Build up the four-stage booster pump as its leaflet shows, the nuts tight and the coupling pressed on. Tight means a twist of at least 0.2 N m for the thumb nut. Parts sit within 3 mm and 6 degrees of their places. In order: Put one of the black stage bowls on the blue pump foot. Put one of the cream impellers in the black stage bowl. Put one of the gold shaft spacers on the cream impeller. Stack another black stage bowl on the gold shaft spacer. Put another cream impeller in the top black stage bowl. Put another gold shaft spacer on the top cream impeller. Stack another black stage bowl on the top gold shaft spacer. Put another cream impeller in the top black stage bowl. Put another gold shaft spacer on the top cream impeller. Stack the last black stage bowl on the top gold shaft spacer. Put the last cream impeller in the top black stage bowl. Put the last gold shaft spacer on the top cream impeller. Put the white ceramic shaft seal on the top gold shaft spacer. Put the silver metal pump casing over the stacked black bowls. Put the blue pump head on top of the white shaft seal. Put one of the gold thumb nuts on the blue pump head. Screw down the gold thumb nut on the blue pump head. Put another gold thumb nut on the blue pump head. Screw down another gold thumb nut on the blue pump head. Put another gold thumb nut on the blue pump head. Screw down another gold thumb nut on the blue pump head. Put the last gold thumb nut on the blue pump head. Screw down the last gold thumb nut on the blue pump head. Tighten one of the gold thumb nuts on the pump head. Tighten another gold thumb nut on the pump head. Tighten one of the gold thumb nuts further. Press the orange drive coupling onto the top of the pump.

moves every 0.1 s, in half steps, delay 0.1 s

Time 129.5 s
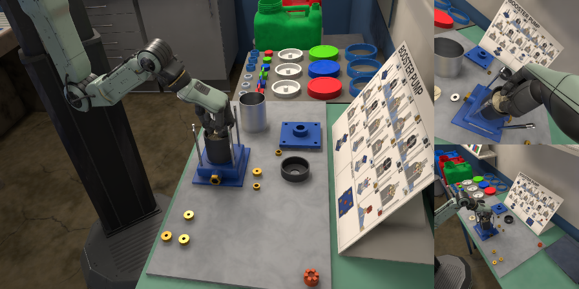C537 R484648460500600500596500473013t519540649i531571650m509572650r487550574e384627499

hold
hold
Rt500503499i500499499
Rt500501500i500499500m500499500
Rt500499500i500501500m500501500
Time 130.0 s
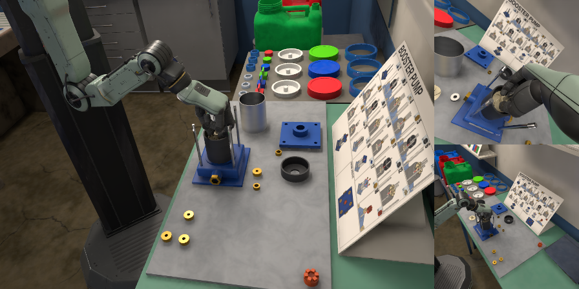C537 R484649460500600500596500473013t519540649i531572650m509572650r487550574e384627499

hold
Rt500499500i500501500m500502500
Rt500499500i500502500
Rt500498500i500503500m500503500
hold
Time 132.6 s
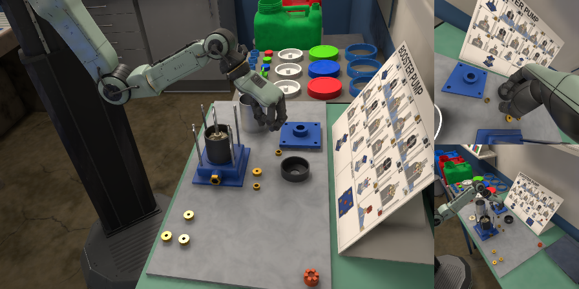C537 R522654468499600501583502445019t520537649i531576650m509575650r487549580e413622495

R529558506499514496500
R520548504497514497500
R511536501498512499500
R504522499499506498500
R500512500
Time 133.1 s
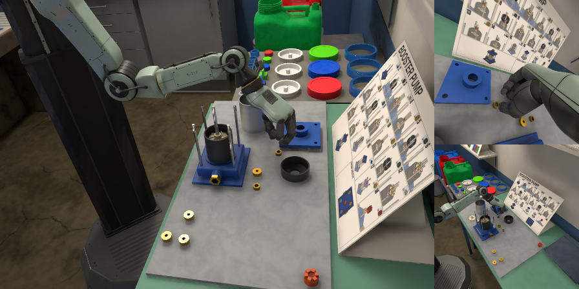C537 R528667469499600500576500435019t520537649i531576650m509575650r487549580e418620496

hold
hold
R500500500500502500500
hold
R500500500500500500500
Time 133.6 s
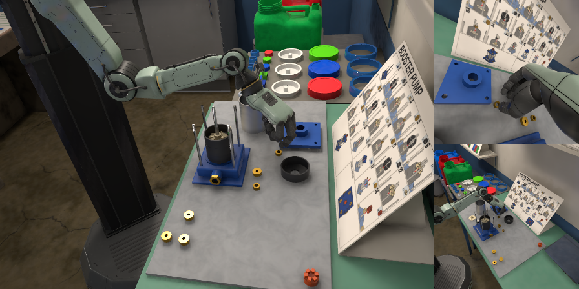C537 R528668469500600500575500434019t520537649i531576650m509575650r487549580e418621496

hold
hold
R498514499500502500500t500497500i500503500m500503500
R497530497500506500500
R499538498500508500500t500497500
R499538498500506500500
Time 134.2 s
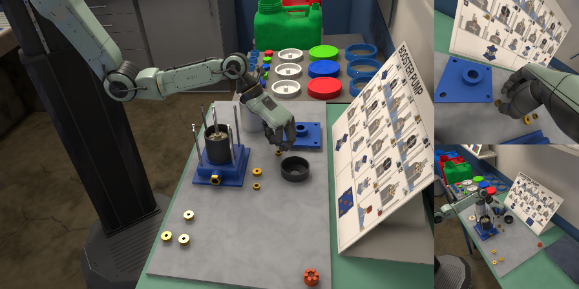C537 R528673469500600500573500432024t519535649i531578650m509578650r487549580e417621496

R499528498
R498520499
R498514501
R500510500
hold
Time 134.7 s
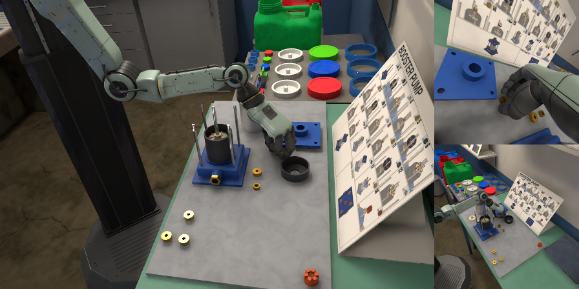C537 R528679469500600500572500431025t519534649i531578650m509578650r487549580e417621496

hold
Rt500503500i500497500m500498500
Rt500506500i500494500m500495500
hold
R500502500t500507500i500494500m500495500
Rt500507500i500495500m500495500
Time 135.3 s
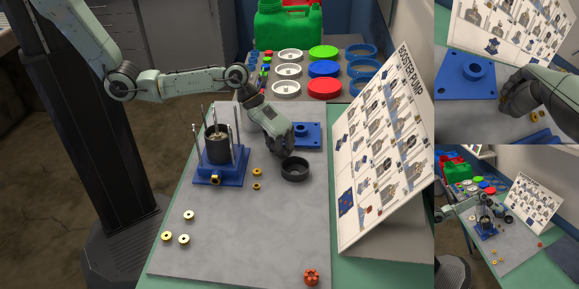C537 R528679469500600500572500431017t519536649i531573650m509574650r487549580e418621496

Rt501505499i500498500m500499500
Rt501510497i499496499m499496499r500500498
Rt501511497i499495499r500500496
R499498498t501507498i499495498
R500486500t501505499i500497499m500498499r500500496
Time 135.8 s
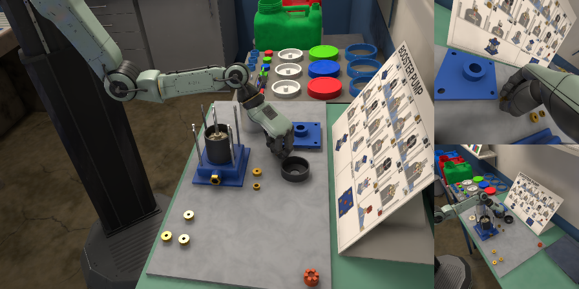C537 R528679469500600500572500431009t519541649i531569651m508570650r487549577e418621496

R500468500m500499499r500500497
R496444499r500501497
R489426497i499496499
R482412497
R478404496
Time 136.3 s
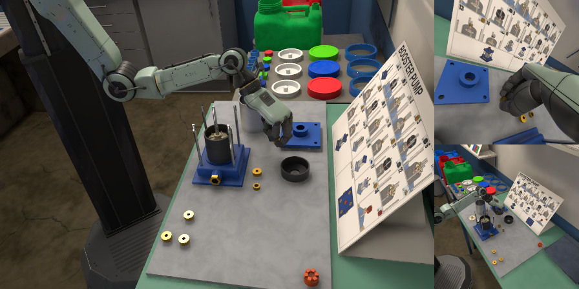C537 R527668469500600500572500431010t519541649i531570650m508570649r487550573e417621496

R475400495
R475400495501498502500
R476400497
R474402496
R462408493
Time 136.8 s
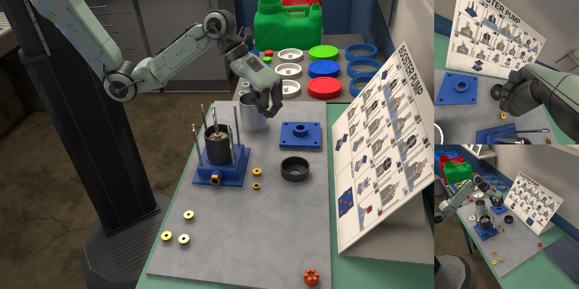C537 R519637467501600500573499431010t519541649i531569650m508570649r487550573e418621495

R445422490501498502500
R424448486
R409476484
R407492483
R416498484
